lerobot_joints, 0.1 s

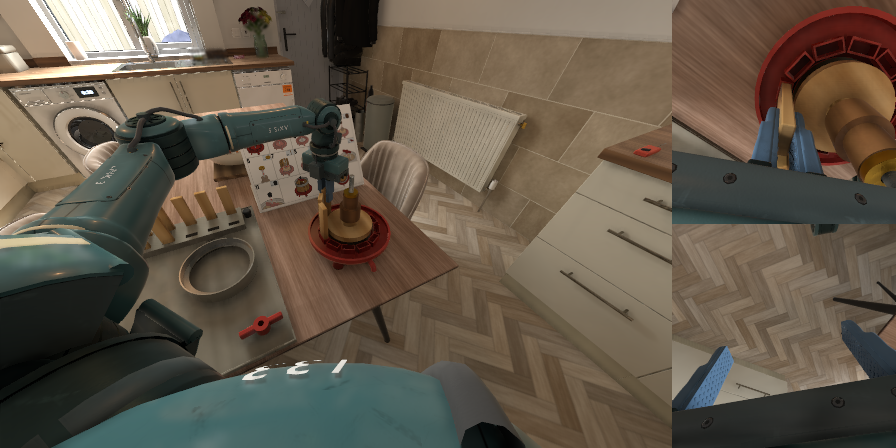R joints -1 118 25 114 -55 98 -147, 327 -352 342, 0 0 -100, 0 100 0, 110. L joints 91 44 -92 77 -89 89 25, 549 280 139, 0 0 -100, -14 -99 0, 11. Torso joints 333. Base. Head 26 43. Camera 104 36 506, 66 32 -68, 43 -90 0
{"right_j1.pos": -0.8, "right_j2.pos": 117.6, "right_j3.pos": 24.6, "right_j4.pos": 114.3, "right_j5.pos": -55.0, "right_j6.pos": 97.7, "right_j7.pos": -146.9, "right_grip.pos": 100, "left_j1.pos": 91.3, "left_j2.pos": 43.6, "left_j3.pos": -92.4, "left_j4.pos": 77.0, "left_j5.pos": -88.7, "left_j6.pos": 89.0, "left_j7.pos": 25.0, "left_grip.pos": 10, "t1.pos": 333.0, "forward.pos": 0.0, "left.pos": 0.0, "turn_left.pos": 0.0, "pan.pos": 25.7, "tilt.pos": 43.0}

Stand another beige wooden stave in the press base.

{"right_j1.pos": -0.8, "right_j2.pos": 117.5, "right_j3.pos": 24.6, "right_j4.pos": 114.3, "right_j5.pos": -55.0, "right_j6.pos": 97.8, "right_j7.pos": -146.9, "right_grip.pos": 100, "left_j1.pos": 91.2, "left_j2.pos": 43.9, "left_j3.pos": -92.2, "left_j4.pos": 77.3, "left_j5.pos": -88.6, "left_j6.pos": 88.5, "left_j7.pos": 25.0, "left_grip.pos": 27, "t1.pos": 332.9, "forward.pos": 0.1, "left.pos": 0.1, "turn_left.pos": 0.0, "pan.pos": 25.6, "tilt.pos": 43.0}
